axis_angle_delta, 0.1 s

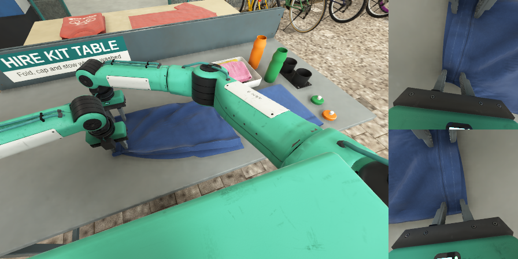R 625 142 18, -8 0 -100, 3 100 -1, 33. L 486 148 18, 8 0 -100, -3 -100 0, 33. Base. Camera 123 -21 542, 55 -18 -82, -32 -95 0

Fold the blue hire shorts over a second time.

right position: -0.1 -0.1 -0.3; rotation: -0.77 0.64 0.01 0.3; gripper: 3.3
left position: 0.1 0.0 -0.4; rotation: -0.70 0.71 -0.01 0.1; gripper: 3.2
base: 0.0 0.0 0.0
